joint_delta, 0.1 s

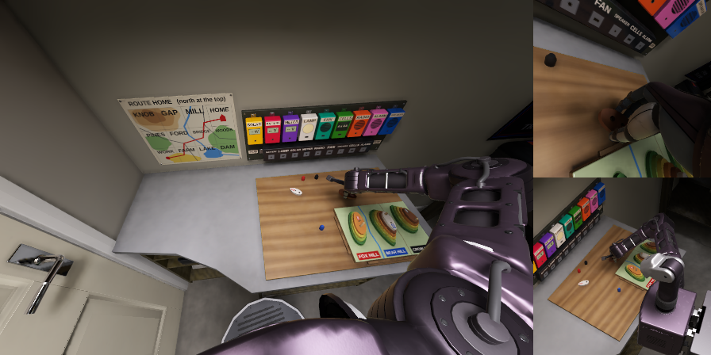R joints 79 71 -123 93 33 -55 114, 434 -465 75, -1 -2 -100, 56 -83 1, 27, tips 9 21 107, 20 60 106, 3 61 105, -11 69 102, -23 70 92. Torso joints 782. Base. Head -17 50. Camera 124 -26 679, 62 -19 -77, -29 -96 0

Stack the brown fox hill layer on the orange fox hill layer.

R509545494528462563422485t502524494i499491498m500489496r500500500l500500500 B500500500
